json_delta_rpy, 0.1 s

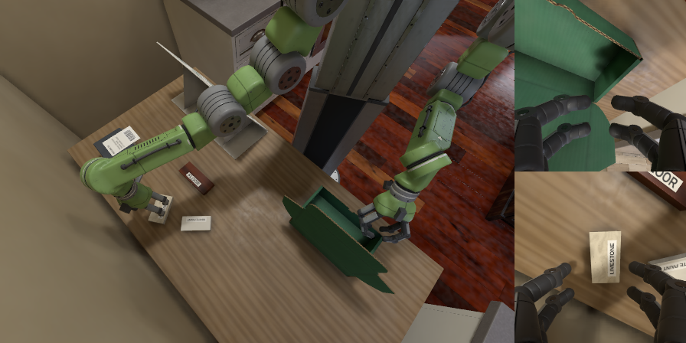R 452 -563 881, 0 0 -100, -4 100 0, 71, tips 18 -44 146, 18 44 146, -18 44 146, -18 -43 146. L 385 130 957, 53 0 -85, 2 100 0, 22, tips 19 19 130, 18 -18 130, -18 -19 131, -18 19 130. Base. Camera 573 -184 1625, -40 -8 -91, -24 97 2

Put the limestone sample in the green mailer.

{"right": {"position": {"x": -1.9, "y": 2.0, "z": -6.9}, "grip": 0.57}}
